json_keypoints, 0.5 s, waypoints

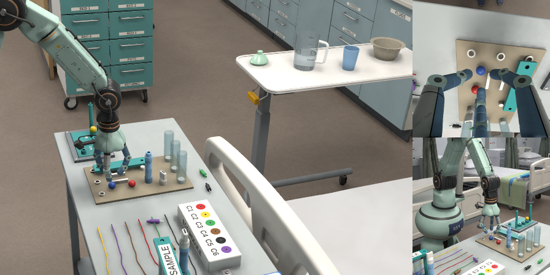R 404 -124 66, 1 0 -100, 55 83 1, 36, tips 0 -26 147, 22 13 147, -22 13 147. Base. Camera -128 -1489 1018, 46 74 -49, 86 -51 5
{"arm": {"points": [403.0, -124.1, 186.2, 388.6, -147.1, 66.0, 419.5, -100.7, 66.3], "thumb": [0.0, -26.1, 146.6], "index": [22.2, 12.9, 146.9], "middle": [-22.3, 13.0, 146.9]}, "base": [0.0, 0.0, 0.000]}

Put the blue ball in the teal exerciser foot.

{"arm": {"points": [403.5, -124.8, 167.3, 390.0, -146.6, 47.1, 419.1, -103.1, 47.4], "thumb": [0.0, -23.7, 146.4], "index": [21.2, 11.8, 146.9], "middle": [-21.2, 11.9, 146.9]}, "base": [-0.1, 0.0, 0.000]}
